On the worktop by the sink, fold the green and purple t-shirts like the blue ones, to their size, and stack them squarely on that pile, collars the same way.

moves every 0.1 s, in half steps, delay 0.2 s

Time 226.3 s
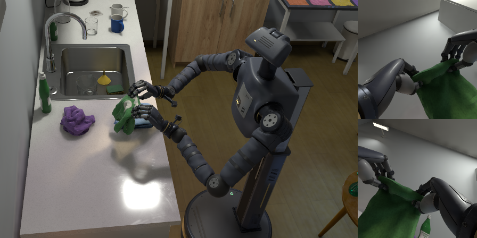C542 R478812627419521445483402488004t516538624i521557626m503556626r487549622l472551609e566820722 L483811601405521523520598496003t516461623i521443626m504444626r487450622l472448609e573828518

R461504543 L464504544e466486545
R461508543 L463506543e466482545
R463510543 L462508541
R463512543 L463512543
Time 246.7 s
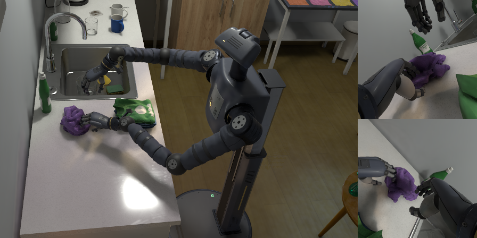C542 R431826648493600497410492457042t515519624i521575625m504575625r487575622l472577609e514807708 L430853615445582517578557476041t515481624i521425625m504425625r487424622l473423609e533830544

Le492490502
hold
hold
hold
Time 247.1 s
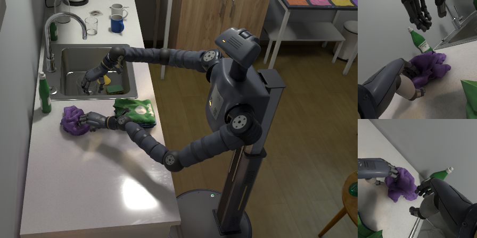C542 R431826648493600497410492457042t515519624i521575625m504575625r487575622l472577609e514807708 L427854615446583516579556476041t515481624i521425625m504425625r487424622l473423609e530827545

L500502500t500498500i500503500m500502500r500503500l500502500
Lt500495500i500502500r500506500l500506500e496494495
L500502500t500498500i500502500m500503500r500504500l500502500
L501502497t500498500i500501500m500501500r500505500l500505500e492490493
Lt500492498i500505499m500503499l500504500e492490493
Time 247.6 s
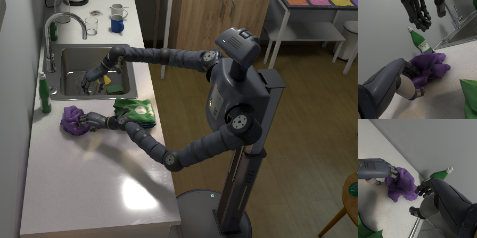C542 R431826648493600497410492457042t515519624i521575625m504575625r487575622l472577609e514807708 L427854615446583516579556476038t515479624i521427625m504427625r487427622l473425609e530826545

L500502500t500497500i500504500m500505500r500505500
Lt500497500i500504500l500504500e493492495
L500502500m500504500r500505500l500505500
Lt500498501i500504500m500505500e492488493
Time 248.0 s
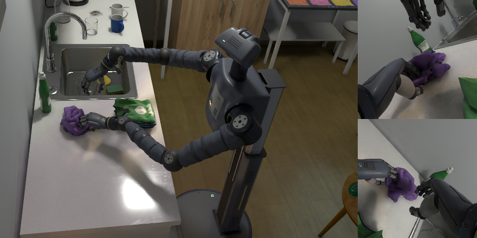C542 R431826647493600497410492457042t515519624i521575625m504575625r487575622l472577609e514807708 L427855615446583515579556476028t515474623i521431625m504430625r487432622l472430609e529825544

L502502499t500494500m500505500r500505500l500505500
L502502499t500497500i500504500m500505500e493488495
Lt500496500i500504500m500505500r500505500l500505500e491488495
L500500500t500497500i500504500m500505500
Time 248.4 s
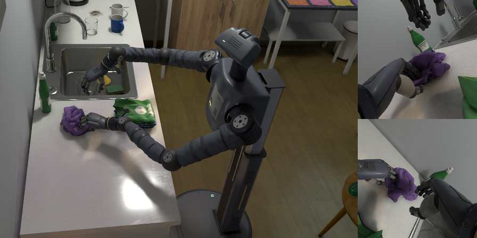C542 R431826648493600497410492457042t515519624i521575625m504575625r487575622l472577609e514807708 L427855615446583515579556476021t515472624i521434625m504436625r487438622l472436610e527823542

L500504500t499497500i500504500m500505500r500506500l500506500e494492496
Lt499496500i500504500m500505500r500506500l500506500e491488495
Lt500496500i500504500m500505500r500506499l500506500
Lt500496500i500504500m500505500r500506499l500506500
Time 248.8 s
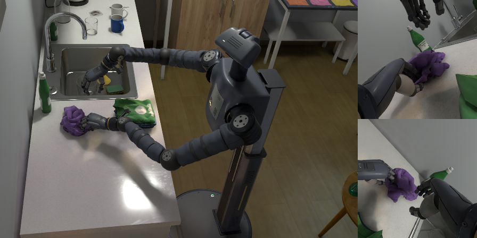C542 R431826648493600497410492457042t515519624i521575625m504575625r487575622l472577609e514807708 L428856615446583515579556476012t515468624i521439625m504442625r487443622l472441610e526821541

Lt500496500i500504500m500505500r500506500l501506500
Lt500496500i500504500m500506500
Lt500495500i500505500m500506499
Lt500494500i500505500m500505499
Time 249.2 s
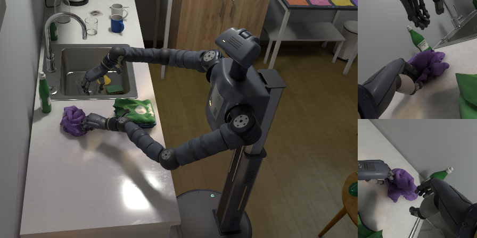C542 R431826648493600497410492457042t515519624i521575625m504575625r487575622l472577609e514807708 L427856615446583515579556476002t515463624i521444625m504448626r487451622l472449610e525820541

Lt500493500i500506500
Lt500497499i500507498
Lt501486495i499508497m501506497
Lt502476491i499511496m501508496
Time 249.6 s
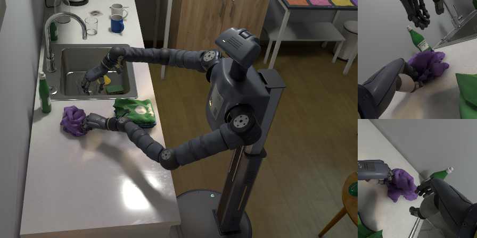C542 R431826648493600497410492457042t515519624i521575625m504575625r487575622l472577609e514807708 L427856615446583516579556476000t515463626i521447627m503450627r487453622l473451610e525820541

L500502500t503469488i498512495m501509495
hold
Li499513494m502509495
hold
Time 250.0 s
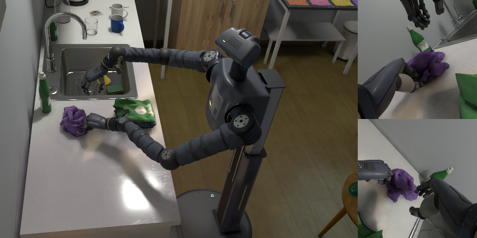C542 R431826648493600497410492457042t515519624i521575625m504575625r487575622l472577609e514807708 L427856615446583515579556476000t515463626i521450626m503451627r487453622l473451610e525820541

hold
hold
hold
hold
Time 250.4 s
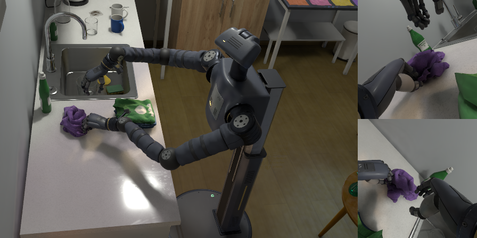C542 R431826648493600497410492457042t515519624i521575625m504575625r487575622l472577609e514807708 L427856615446583515579556476000t515462626i522448626m503450627r487453622l473451610e525820541

hold
L502494499e493488495
L501486497e488480490
L500480496501500497500
L500476496
L500466496499500498500
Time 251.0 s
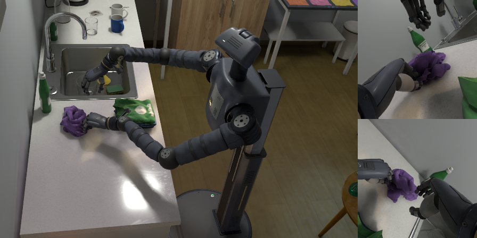C542 R431826648493600497410492457042t515519624i521575625m504575625r487575622l472577609e514807708 L428854615446583516579556476000t516460625i522448626m503451626r487453622l473451610e524818540

L502460495499500498500
L502460495
L501460493499500498500
L502464495
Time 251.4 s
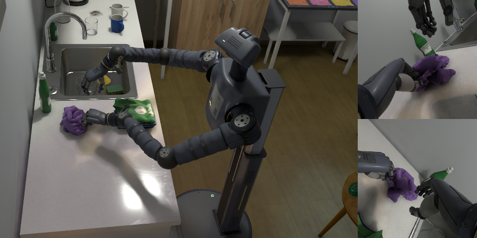C542 R431826648493600497410492457042t515519624i521575625m504575625r487575622l472577609e514807708 L428847614448584515581554476000t516460625i522448626m503451626r487453622l473451610e523814537

L500470496499500498500
L500478496
L501484497e494484492
L502492499e494488496
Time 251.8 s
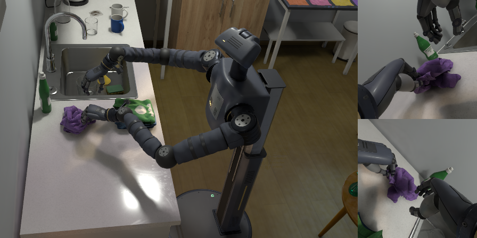C542 R431826647493600497410492457042t515519624i521575625m504575625r487575622l472577609e514807708 L428841613449585515581553476000t516460625i522448626m503451626r487453622l473451610e521810535

Le499496498
hold
hold
hold
hold
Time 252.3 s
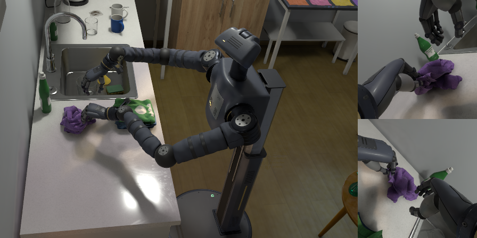C542 R431826648493600497410492457042t515519624i521575625m504575625r487575622l472577609e514807708 L428838613449585515581553476000t516460625i522448626m503451626r487453622l473451610e520808534

L500498500
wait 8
L502492495
L502482490501500502500
L504472485502500504500
L506464479502500504500
L508454471503500505500
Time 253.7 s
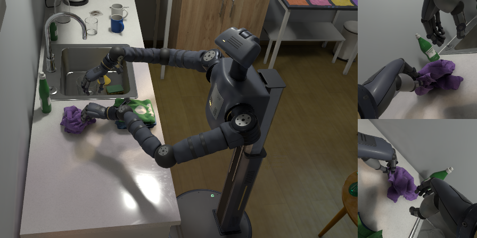C542 R431826648493600497410492457042t515519624i521575625m504575625r487575622l472577609e514807708 L428837612449584515581554476000t516460625i522448626m503451626r487453622l473451610e520808532

L510448471503500505500
L510450466501500506500
L509450464502500508500e506480457
L511450463504500507500
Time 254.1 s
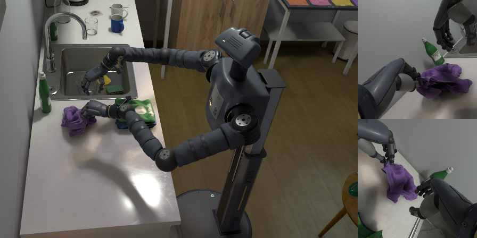C542 R431826648493600497410492457042t515519624i521575625m504575625r487575622l472577609e514807708 L430827606445582516579557477000t516460625i522448626m503451626r487453622l473451610e521805526

L511452463503500505500
L511454463501500506500
L512456461502500508500
L514458460504500507500
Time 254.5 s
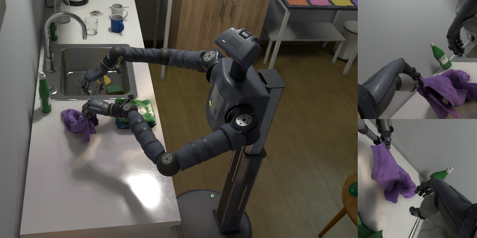C542 R431826648493600497410492457042t515519624i521575625m504575625r487575622l472577609e514807708 L432817599441579518576561478000t516460625i522448626m503451626r487453622l473451610e523802517

L513460458503500505500
L512462456501500506500
L514462455502500508500e521484456
L516464455502500508500e522484458
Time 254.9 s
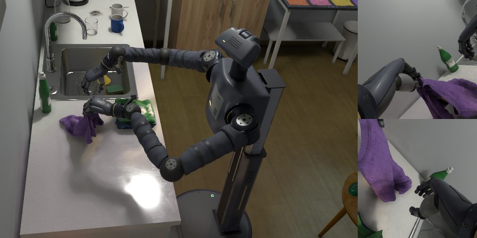C542 R431826648493600497410492457042t515519624i521575625m504575625r487575622l472577609e514807708 L434807590437576519573565479000t516460625i522448626m503451626r487453622l473451610e526800508

L515464453502500508500e525486459
L517466452504500507500
L516466450504500507500
L517468447502500508500
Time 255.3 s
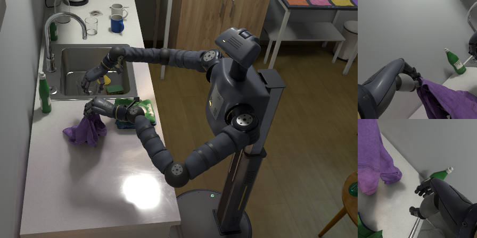C542 R431826648493600496410492457042t515519624i521575625m504575625r487575622l472577609e514807708 L437799580433572520569570480000t516460625i522448626m503451626r487453622l473451610e531796500

L517470449502500508500
L516474455503500505500
L514480460502500504500
L509484469500500504500
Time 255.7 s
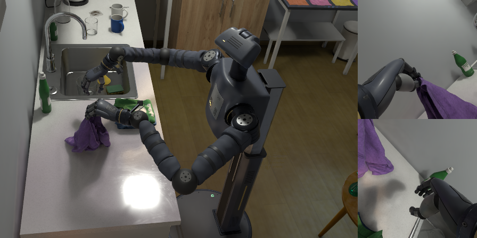C542 R431826647493600497410492457042t515519624i521575625m504575625r487575622l472577609e514807708 L441792569429567521564574482000t516460625i522448626m503451626r487453622l473451610e538795491

L507490479500500504500e516492483
L504494489
hold
hold
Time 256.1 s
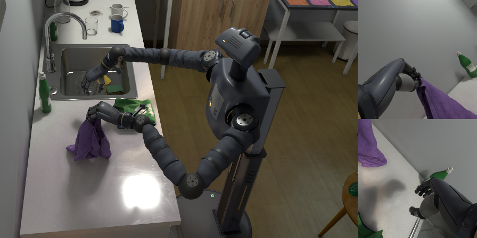C542 R431826647493600497410492457042t515519624i521575625m504575625r487575622l472577609e514807708 L443789563427565522562576482000t516460625i522448626m503451626r487453622l473451610e542794486

hold
hold
hold
hold
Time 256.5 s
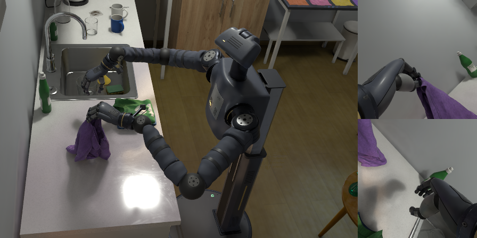C542 R431826648493600497410492457042t515519624i521575625m504575625r487575622l472577609e514807708 L443788562427565522562576482000t516460625i522448626m503451626r487453622l473451610e543793485

hold
hold
hold
hold
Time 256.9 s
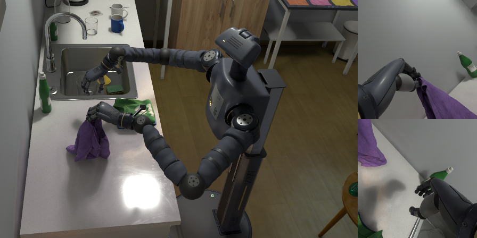C542 R431826647493600497410492457042t515519624i521575625m504575625r487575622l472577609e514807708 L443788562427565522562576482000t516460625i522448626m503451626r487453622l473451610e543793485

hold
hold
hold
hold
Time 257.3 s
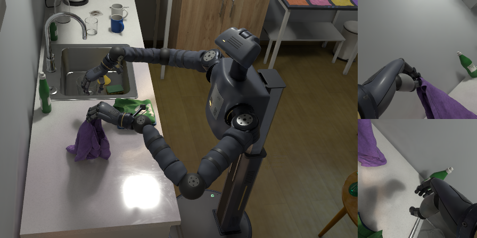C542 R431826647493600497410492457042t515519624i521575625m504575625r487575622l472577609e514807708 L443788562427565522562576482000t516460625i522448626m503451626r487453622l473451610e543793485

hold
R507494496499500503500i500501500r500501500l500501500 L502492499
R516486492496498506500t500499500m500501500 L505484496501500502500
R528476489495498509500i500501500 L505476493502500504500
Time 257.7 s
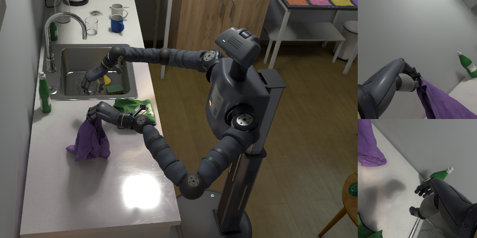C542 R431826647493600497410492457042t515519624i521575625m504575625r487575622l472577609e514807708 L443788562427565522562576482000t516460625i522448626m503451626r487453622l473451610e543793485

R535470485495498512500t500498500i500502500m500502500r500502500l501502500 L507470492502500504500
R543464479492496515500 L509462491500500504500
R549460476491496518500t500498500i500502500m500502500r500502500l500502500 L510456488501498506500
R551458473491496518500 L510456488503498505500
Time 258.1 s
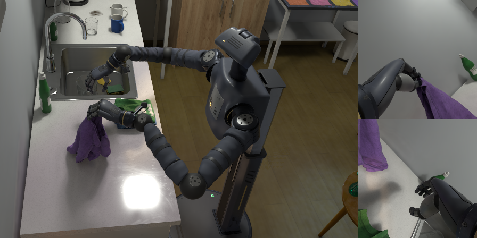C542 R437821644485599493412483456045t515517624i521577625m504577625r487577622l472579609e517806711 L444783561425563522560578483000t516460625i522448626m503451626r487453622l473451610e543792484

R550460471490496516500t500498500i500502500m500502500r500502500l500502500 L510456488503500505500
R550462469490494516500 L510458488501500506500
R549464467491494518500t500498500i500502500m500502500r500502500l500502500 L510460488e508478489
R548466466491496518500 L510458488502500504500e508476489
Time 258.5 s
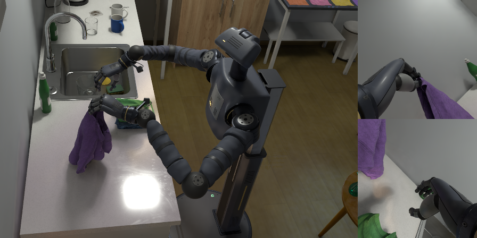C542 R447812638472595485416469455049t515515624i521579625m504579625r487579622l472581609e523806716 L446773558423559523557581484000t516460625i522448626m503451626r487453622l473451610e545788483

R548468466490496516500t500498500i500502500r500502500l500502500 L513460489503500505500e507480492
R547470464490496516500i500501500m500501500 L513462489501498506500
R544470463490496516500t500498500i500502500m500502500r500502500 L510462488500498504500
R543470461490496516500i500501500l500501500 L510462488502500504500
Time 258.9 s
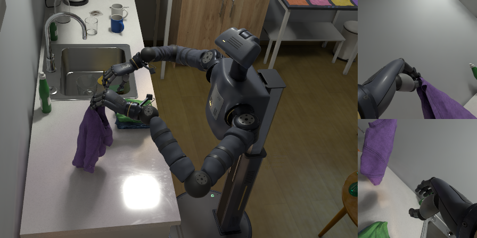C542 R457804630461589478423455455052t515514624i521580625m504580625r487581622l472583609e526807718 L448765556421556523554583485000t516460625i522448626m503451626r487453622l473451610e546784481

R544472458490496516500t500498500i500502500l500501500 L511464490503500505500
R545472456490496516500i500501500l500501500 L511466490
R543474457490496516500t500498500i500501500m500501500r500501500l500501500 L510466488500498504500
R533478464491496513500i500501500 L512466488500498504500
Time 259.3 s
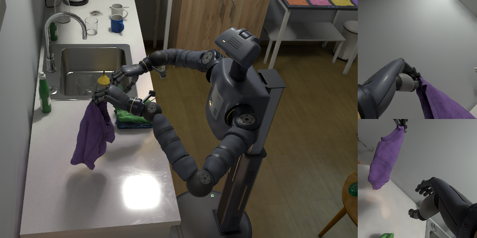C542 R465798623452583471430444457055t515512624i521582625m504582625r487582622l472584609e525811716 L450758554419554523552584486000t516460625i522448626m503451626r487453622l473451610e548781479

R516488479 L512468492502500504500
L506480495
L502494499501500502500
hold
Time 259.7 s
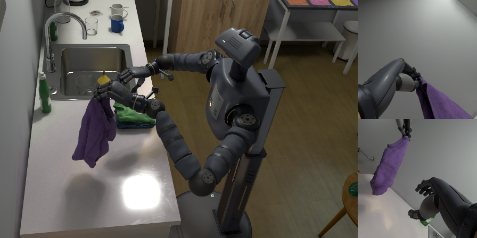C542 R472794615446576465436435458058t515510624i521583625m504583625r487583622l472585609e523816711 L452750552417551523549586487000t516460625i522448626m503451626r487453622l473451610e549778478

hold
hold
hold
hold
